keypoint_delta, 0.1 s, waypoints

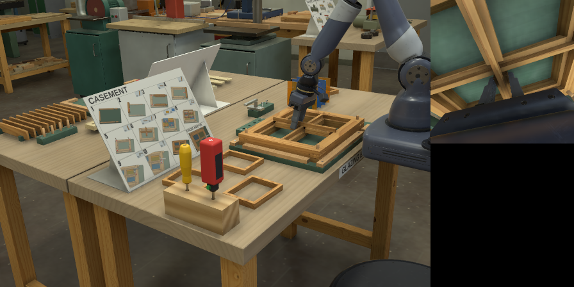R 261 584 1591, -21 97 7, -60 -7 -79, 29. Base. Camera 642, -2 38 93, 100 4 0

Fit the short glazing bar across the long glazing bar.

R499503501487498479522503526 B500500500
